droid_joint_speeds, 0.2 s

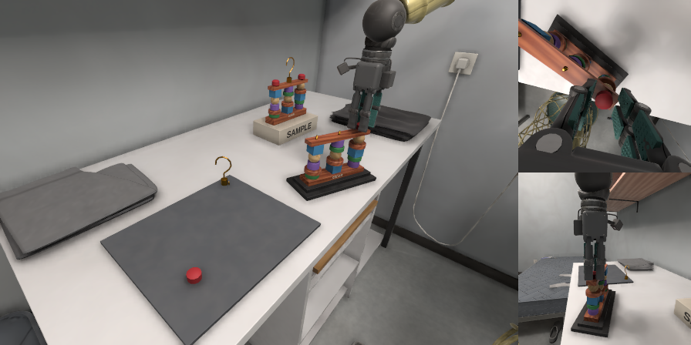R joints 142 59 31 129 -77 -67 66, 559 -323 948, -1 1 -100, -22 -97 0, 37. Torso joints 612. Camera 457 412 1204, 41 -75 -52, -87 -49 1

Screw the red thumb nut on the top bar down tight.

[-0.09, 0.08, 0.13, 0.00, -0.04, -0.11, -1.94, 0.67, -0.003]
